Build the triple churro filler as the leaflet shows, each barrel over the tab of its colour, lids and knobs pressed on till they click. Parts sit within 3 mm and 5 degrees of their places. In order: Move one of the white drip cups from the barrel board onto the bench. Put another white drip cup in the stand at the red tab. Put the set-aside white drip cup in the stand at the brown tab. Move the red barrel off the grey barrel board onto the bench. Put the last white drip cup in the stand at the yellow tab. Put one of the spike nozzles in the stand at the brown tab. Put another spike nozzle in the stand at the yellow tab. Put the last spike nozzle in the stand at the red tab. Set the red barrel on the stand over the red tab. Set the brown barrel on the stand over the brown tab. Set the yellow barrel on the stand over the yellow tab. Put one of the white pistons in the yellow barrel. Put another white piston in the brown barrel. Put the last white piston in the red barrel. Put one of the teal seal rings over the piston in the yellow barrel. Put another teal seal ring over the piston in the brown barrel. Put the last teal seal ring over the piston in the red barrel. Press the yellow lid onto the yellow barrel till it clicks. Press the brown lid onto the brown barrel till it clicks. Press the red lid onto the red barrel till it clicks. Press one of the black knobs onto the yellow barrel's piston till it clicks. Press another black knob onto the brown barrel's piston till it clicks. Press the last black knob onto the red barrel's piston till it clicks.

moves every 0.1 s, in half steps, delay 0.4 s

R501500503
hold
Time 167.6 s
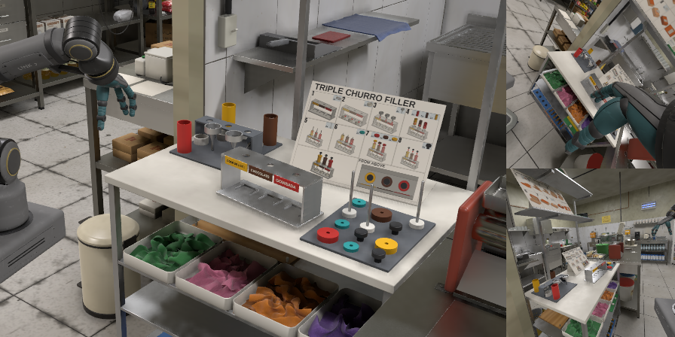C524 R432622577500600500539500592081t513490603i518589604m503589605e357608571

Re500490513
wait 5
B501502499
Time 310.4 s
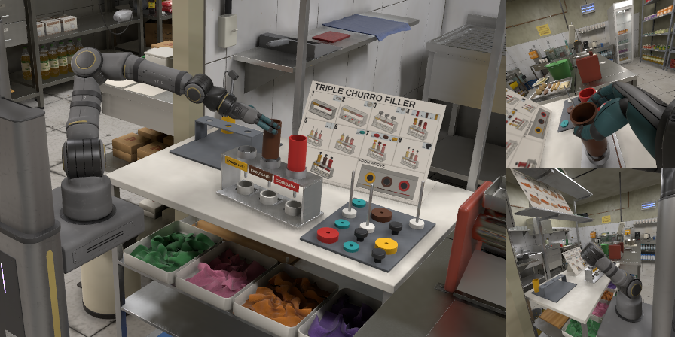C524 R516661679577552538544501410041t512511604i518565605m503565605e392632704

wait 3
R502500501
hold
hold
R503506503
R503514503
R503522503
R502524501
R500526500
R500524500
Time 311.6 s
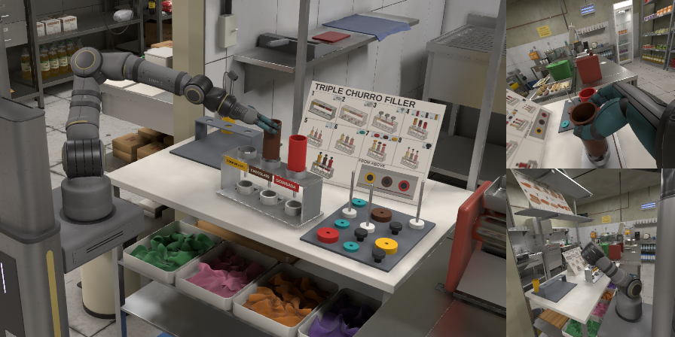C524 R516661679577551538544500410041t512511604i518565605m503565605e391632704

R498518499
R500510500
hold
hold
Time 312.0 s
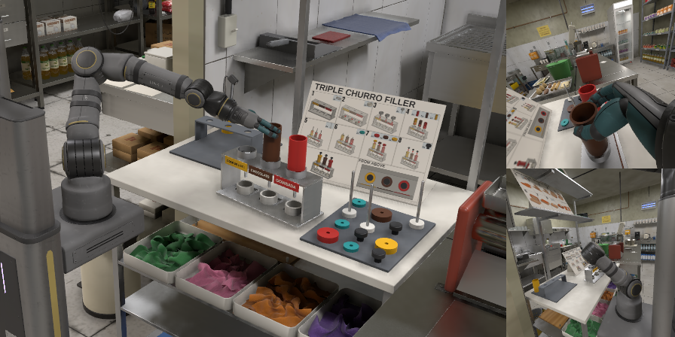C524 R516664680577551538544500410041t512511604i518565605m503565605e392631703

hold
R502502501t500510499i500493499m500496499
Rt499500500i500499500m500499500
Rt500499500i500501500m500501500
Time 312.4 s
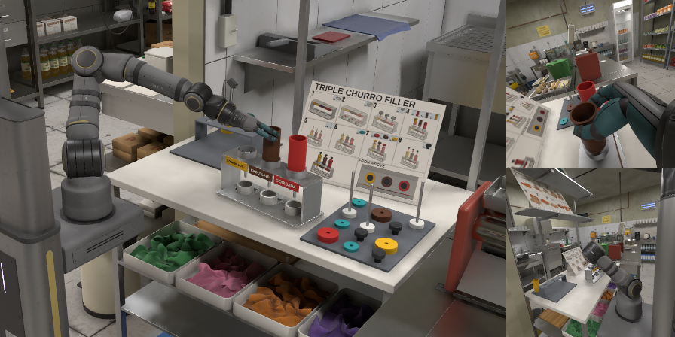C524 R516666679577551538544500410043t513510604i518565605m503566605e392631703

R502500501t500499500i500502500m500502500
Rt500499500i500502500m500503500
R502496501t500498500i500503500m500503500
R502482501t500493500i500508500m500508500
R501464503500498500500t500494500
R500436513500494500500
R496420528499486502500
R489432562499478504500
R481460595498470506500t500501500m500499500
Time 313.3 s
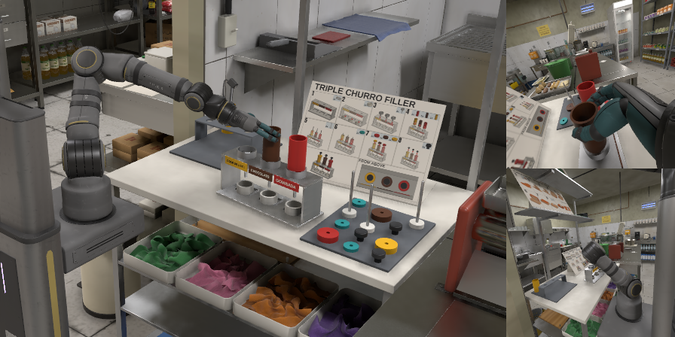C524 R516666679577551538544500410051t513507604i518570605m503571605e392631703

R474494625498466506500
R471516640496466505500
R469530646496466505500
R469534646496466505500
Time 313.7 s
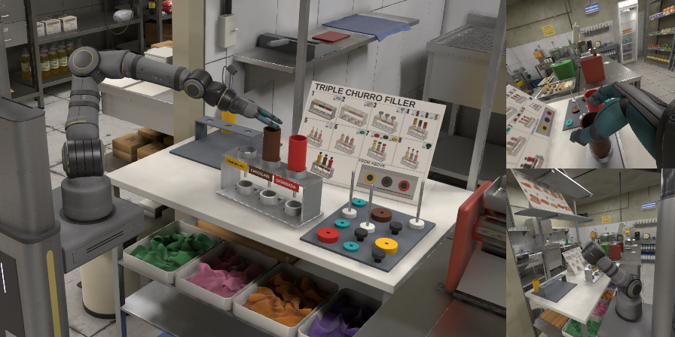C524 R515656683575552542549501413060t513503604i518575605m503576605e390631703

R469536646496466505500
R469536646496466505500
R468536648494466504500
R468538648494466504500
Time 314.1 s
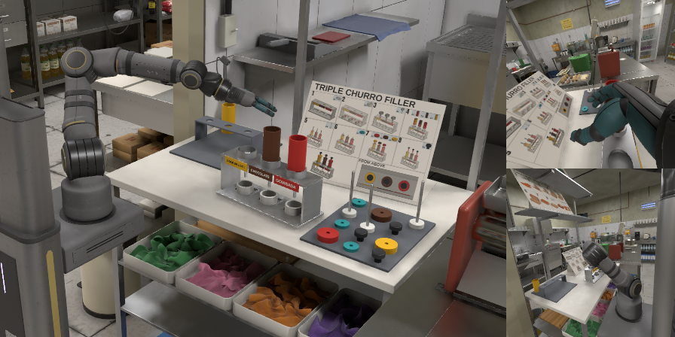C524 R511656703565555553563501422059t513504604i518575605m503575605e384632703

R468536648494466504500e502514513
R468538648496466505500e507514515
R469536646496466505500e515516518
R469536646497466503500e520516520
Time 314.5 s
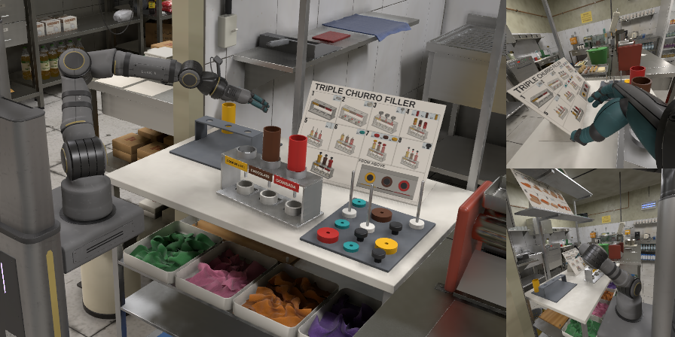C524 R505662725554558562575500434059t513504604i518575605m503575605e382633703

R469536646495466502500e524520523
R470538649495466502500e528524527
R470538649495466502500e534530529
R470538649495464502500e538536531
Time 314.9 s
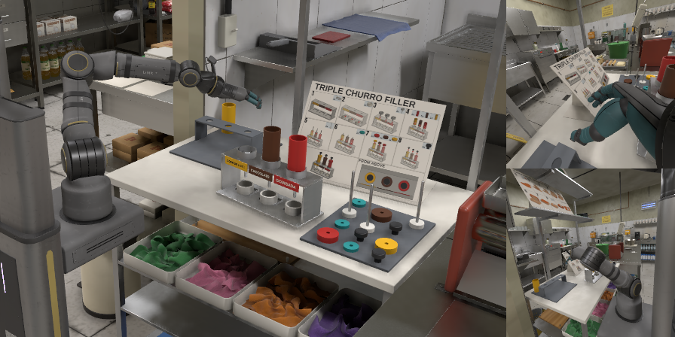C524 R500668748541561568586500448059t513504604i518575605m503575605e382636706

R468538648495464502500e543542534
R469536646495466502500
R471536647495466502500
R471536647496466501500
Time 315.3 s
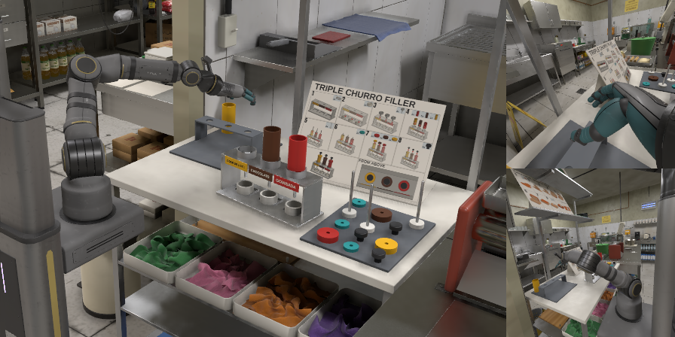C524 R495672768530563572592500462059t513504604i518575605m503575605e386639710

R474536637496468501500
R475536623496470501500
R483536589496478501500
R489534555498484499500
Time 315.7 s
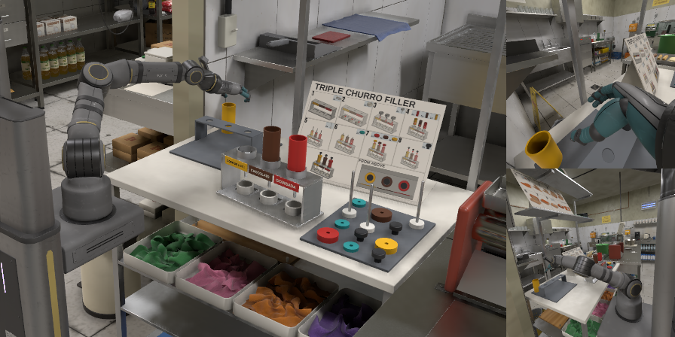C524 R489679793514566574598500481059t513504604i518575605m503575605e392647716

R495526526
hold
hold
hold
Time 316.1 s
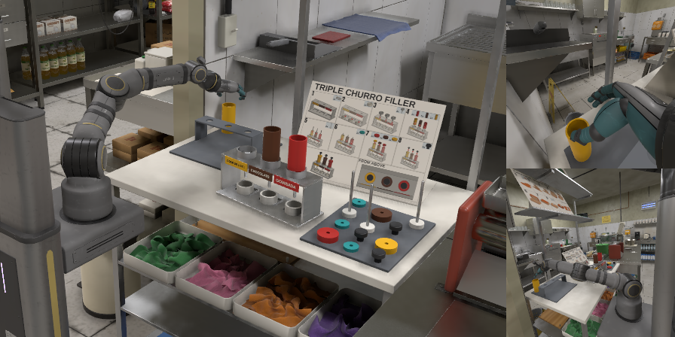C524 R484684812502568573600500497059t513504604i518575605m503575605e403657720

hold
hold
hold
hold
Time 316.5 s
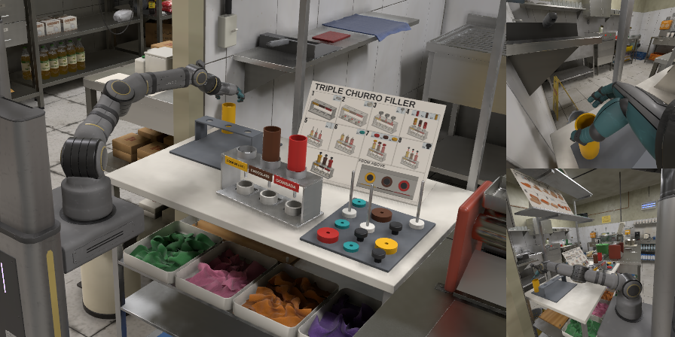C524 R483688816500568573600500500059t513504604i518575605m503575605e405660721

hold
hold
R501498496
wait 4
R502508501
R502520501
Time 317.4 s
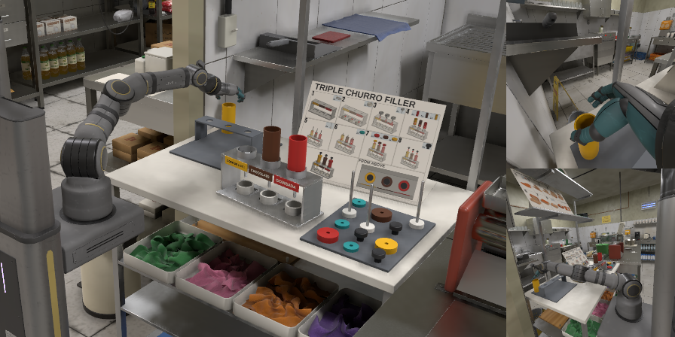C524 R483688816500568573600500500059t513504604i518575605m503575605e405659721

R502538501
R503550499t500504500i500496500m500497500
R501548498t500509500i500491500m500492500
R501538498t500513500i500487500m500488500
R501524498t500508500i500492500m500491500
R501512498i499498500m500500499
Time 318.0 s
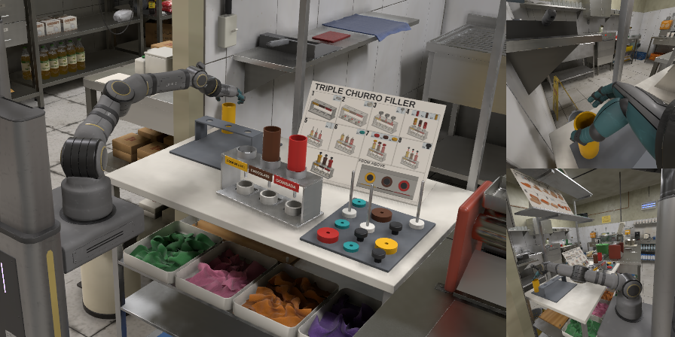C524 R483690816500568573600500500059t513504604i518575605m503575605e405660721

Rt500513498i499494499m500498499
Rt500520496i499489498m500496498
Rm500495499
Rt500519496i500487498m500492499
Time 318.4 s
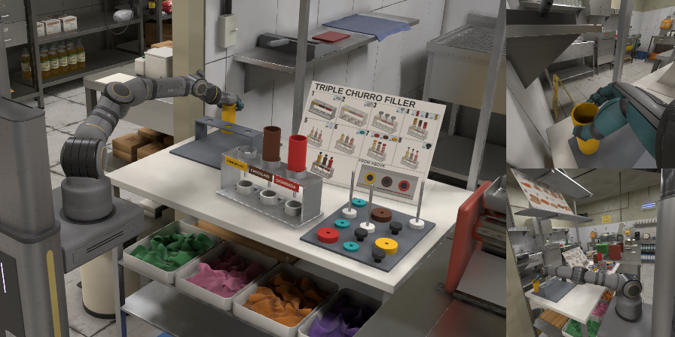C524 R483696816500568573600500500043t513511605i518566605m503567606e404662722

hold
hold
Ri499487498
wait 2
R503486499
R501466496499498502500
R504430482499496502500
R507398462500494500500
R512388432498492499500e482414466
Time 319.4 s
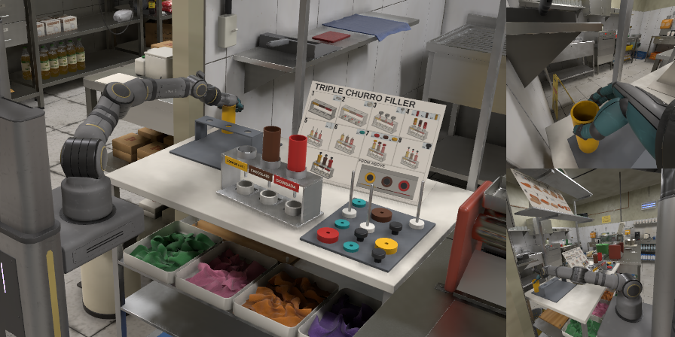C524 R483697816500568573600500500041t514512604i518566605m503567605e404662722

R515394404498492499500
R516418378497490501500
R520438361497490501500
R518456354497490501500
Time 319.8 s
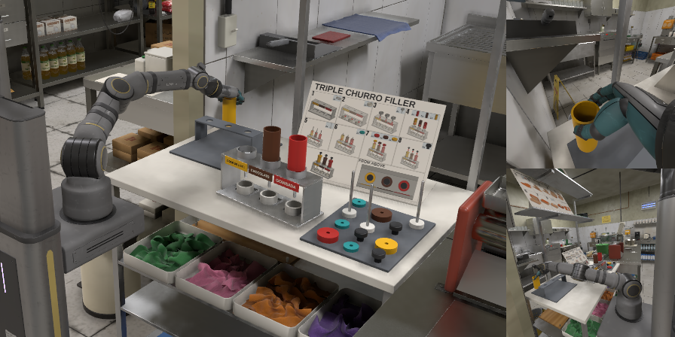C524 R484687813498568573600500502041t513513604i518566605m503567605e404657720

R519466347496490501500
R519470347496490501500
R519470345496488501500
R521470346497490501500
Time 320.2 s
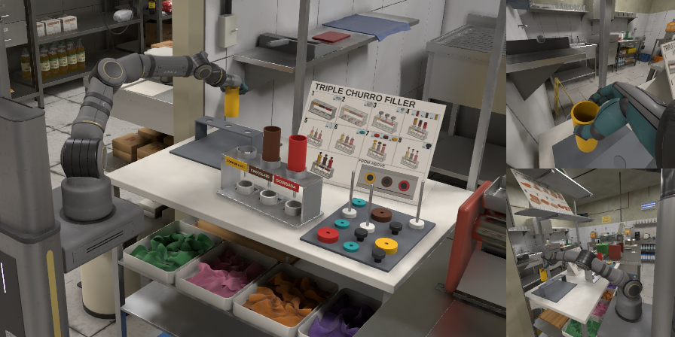C524 R487674795495569572600500507041t513513604i518566605m503567605e401641712

R521470346497490501500e506448400
R521470346497490501500e505458404
R521470346496490499500e503466408
R521470346496490499500
